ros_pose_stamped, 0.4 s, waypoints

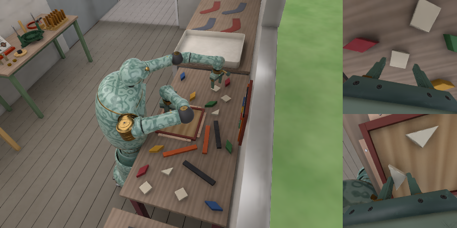R 312 57 60, 0 -1 -100, 94 -33 0, 37. L 671 325 59, -1 1 -100, -75 -66 0, 73. Base. Camera 400 -1021 1242, -5 67 -74, 100 -3 -9
right_pose: {position: {x: 0.3118, y: 0.0574, z: 0.0604}, orientation: {x: 0.815, y: 0.579, z: -0.002, w: 0.003}}
right_gripper: {position: 0.0369}
left_pose: {position: {x: 0.6715, y: 0.3253, z: 0.0594}, orientation: {x: -0.911, y: 0.412, z: 0.004, w: 0.002}}
left_gripper: {position: 0.0728}
base: {forward: 0.0000, left: 0.0000, turn_left: 0.000}

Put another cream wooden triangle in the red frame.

right_pose: {position: {x: 0.3117, y: 0.0593, z: 0.0445}, orientation: {x: 0.816, y: 0.578, z: -0.002, w: 0.003}}
right_gripper: {position: 0.0313}
left_pose: {position: {x: 0.6737, y: 0.3241, z: 0.0304}, orientation: {x: -0.913, y: 0.408, z: 0.003, w: -0.002}}
base: {forward: -0.0001, left: -0.0002, turn_left: 0.000}
